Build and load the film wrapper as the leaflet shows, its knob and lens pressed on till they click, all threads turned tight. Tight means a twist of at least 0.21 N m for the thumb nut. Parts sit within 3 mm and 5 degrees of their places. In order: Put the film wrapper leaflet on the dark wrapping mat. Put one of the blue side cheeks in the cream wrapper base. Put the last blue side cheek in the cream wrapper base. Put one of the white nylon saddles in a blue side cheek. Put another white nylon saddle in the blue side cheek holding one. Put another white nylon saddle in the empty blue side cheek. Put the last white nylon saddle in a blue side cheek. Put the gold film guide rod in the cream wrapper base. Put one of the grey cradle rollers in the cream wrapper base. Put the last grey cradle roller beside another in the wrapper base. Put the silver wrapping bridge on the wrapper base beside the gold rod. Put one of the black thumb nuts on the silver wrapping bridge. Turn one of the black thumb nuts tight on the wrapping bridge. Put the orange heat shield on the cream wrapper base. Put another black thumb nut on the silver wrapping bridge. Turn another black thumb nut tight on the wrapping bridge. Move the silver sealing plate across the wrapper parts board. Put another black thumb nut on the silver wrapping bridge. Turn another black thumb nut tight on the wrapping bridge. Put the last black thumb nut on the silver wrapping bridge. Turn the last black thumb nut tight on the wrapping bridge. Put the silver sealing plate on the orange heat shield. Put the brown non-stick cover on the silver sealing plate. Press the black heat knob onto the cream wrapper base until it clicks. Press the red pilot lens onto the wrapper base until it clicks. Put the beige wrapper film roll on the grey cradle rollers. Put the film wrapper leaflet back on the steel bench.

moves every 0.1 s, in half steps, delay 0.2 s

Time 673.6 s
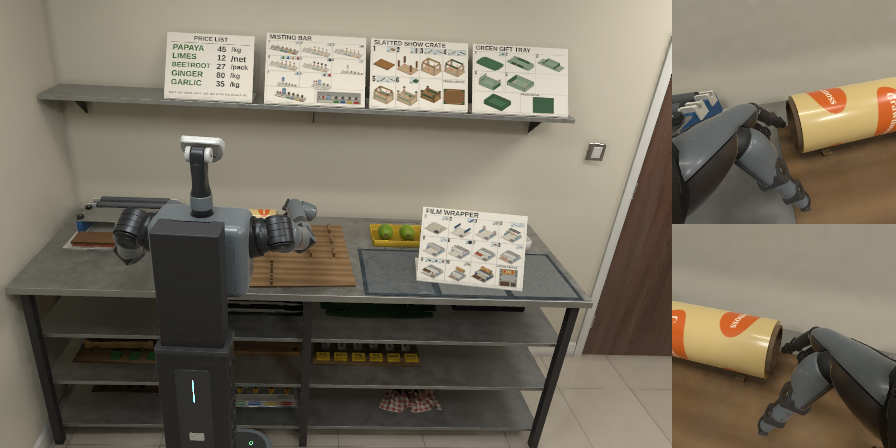C525 R450769800449585511498486599069t517487622i529601625m506544575r487540567e478722681 L366769790549585520521511403071t517513622i529395624m506456575r487460567e328735667

L500500500
R496500500 L504500500
R490500498 L510500502
R486500498 L514498502
R486500498 L516500502
R484500498 L516500502
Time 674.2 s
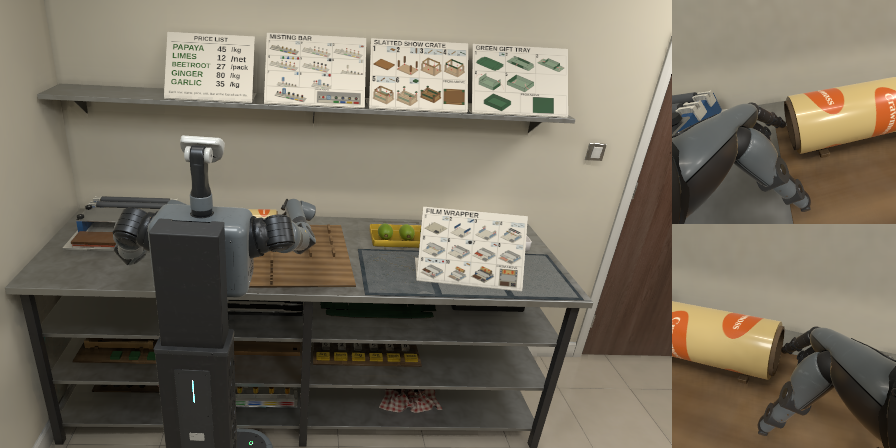C525 R449769799449585511498486599069t517487622i529601625m506544575r487540567e478722681 L367769790549585520521511403071t517513622i529395624m506456575r487460567e328735668

R484500496 L514500502
R484500496 L514500502
R484500498 L514500502
R488498498 L512500502
hold
